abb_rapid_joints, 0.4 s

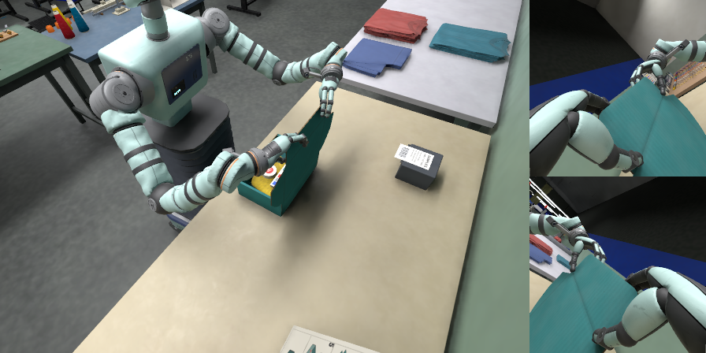R joints 46 30 5 100 106 -82 -3, 571 -138 1063, 27 61 -74, 43 61 66, 51, tips 13 8 104, 18 71 105, 4 71 105. L joints 57 24 -7 88 107 -76 -10, 587 34 1063, 16 -65 -74, -31 68 -66, 50, tips 13 -8 105, 18 -71 106, 4 -71 105. Torso joints 217. Base. Camera 749 -586 1579, -32 52 -79, 88 47 -4
T_ROB_R: MoveAbsJ [45.9,29.9,4.8,99.7,105.6,-81.7,-2.6], vmax, fine, tool0;
T_ROB_R: g_MoveTo 50.9;
T_ROB_R: Set_thumb [12.7,7.5,104.4];
T_ROB_R: Set_index [17.7,70.8,105.3];
T_ROB_R: Set_middle [3.7,71.3,105.2];
T_ROB_L: MoveAbsJ [56.5,24.4,-7.5,88.1,106.6,-76.3,-10.0], vmax, fine, tool0;
T_ROB_L: g_MoveTo 50.3;
T_ROB_L: Set_thumb [13.0,-8.1,104.6];
T_ROB_L: Set_index [17.6,-70.9,105.7];
T_ROB_L: Set_middle [3.6,-70.9,105.1];
Set_torso [216.9];
Set_base [0.0,0.0,0.0];

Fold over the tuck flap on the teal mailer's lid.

T_ROB_R: MoveAbsJ [44.6,24.0,11.3,91.2,125.8,-92.4,-35.7], vmax, fine, tool0;
T_ROB_R: g_MoveTo 50.8;
T_ROB_R: Set_thumb [13.0,7.4,104.9];
T_ROB_R: Set_index [17.7,71.4,105.3];
T_ROB_R: Set_middle [3.7,70.9,105.3];
T_ROB_L: MoveAbsJ [55.1,19.4,-0.7,78.3,127.5,-89.1,-43.7], vmax, fine, tool0;
T_ROB_L: g_MoveTo 50.7;
T_ROB_L: Set_thumb [13.0,-7.8,104.6];
T_ROB_L: Set_index [17.7,-71.2,105.6];
T_ROB_L: Set_middle [3.6,-71.0,105.3];
